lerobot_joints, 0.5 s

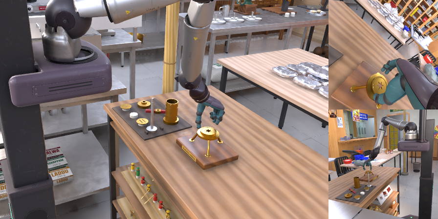R joints 26 74 25 102 15 -30 -44, 555 -1 123, 0 0 -100, 100 5 0, 66, tips 15 6 124, 24 87 126, 6 87 125, -10 40 66, -21 39 60. Torso joints 936. Base. Camera -172 -894 750, 46 77 -45, 87 -49 5
{"j1.pos": 25.8, "j2.pos": 73.9, "j3.pos": 25.3, "j4.pos": 102.2, "j5.pos": 14.8, "j6.pos": -30.1, "j7.pos": -43.8, "grip.pos": 68, "thumb_x.pos": 15.2, "thumb_y.pos": 6.4, "thumb_z.pos": 124.4, "index_x.pos": 23.6, "index_y.pos": 87.1, "index_z.pos": 125.7, "middle_x.pos": 6.4, "middle_y.pos": 86.8, "middle_z.pos": 125.0, "ring_x.pos": -9.8, "ring_y.pos": 40.1, "ring_z.pos": 65.9, "little_x.pos": -21.1, "little_y.pos": 39.0, "little_z.pos": 59.5, "t1.pos": 935.9, "forward.pos": 0.0, "left.pos": 0.0, "turn_left.pos": 0.0}

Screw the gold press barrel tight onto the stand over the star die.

{"j1.pos": 9.9, "j2.pos": 70.6, "j3.pos": 26.0, "j4.pos": 102.5, "j5.pos": 22.3, "j6.pos": -29.5, "j7.pos": -46.1, "grip.pos": 69, "thumb_x.pos": 15.3, "thumb_y.pos": 5.8, "thumb_z.pos": 124.4, "index_x.pos": 23.6, "index_y.pos": 87.4, "index_z.pos": 125.7, "middle_x.pos": 6.3, "middle_y.pos": 87.2, "middle_z.pos": 125.1, "ring_x.pos": -9.8, "ring_y.pos": 40.1, "ring_z.pos": 65.7, "little_x.pos": -21.0, "little_y.pos": 39.4, "little_z.pos": 59.1, "t1.pos": 935.9, "forward.pos": -0.2, "left.pos": -0.1, "turn_left.pos": 0.0}
